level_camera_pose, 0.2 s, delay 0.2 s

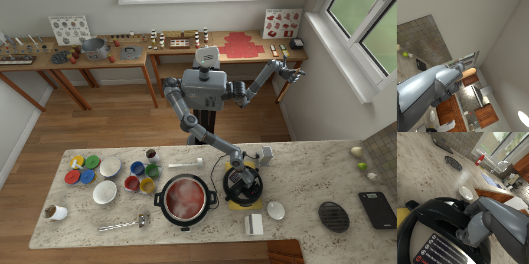R 293 1179 332, 1 100 -1, 70 -2 -72, 12, tips 17 32 122, 25 62 123, 6 58 124, -14 63 120. L 567 793 852, -49 -35 -80, -85 -1 52, 0, tips 57 -99 77, 25 -46 57, 6 -44 53, -14 -42 47. Base. Camera 1272, -1 86 51, 100 1 0
R573795333501600499570498428012t500500500i500500500m500500500r500500500 L642698463451465420415499552000t500500500i500500500m500500500r500500500 B500500500

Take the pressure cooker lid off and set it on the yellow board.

R573795333501600498570498428006t500500499i500499500m500501500r500501500 L642698463451466420415499552000i500499499m500497499r500499499
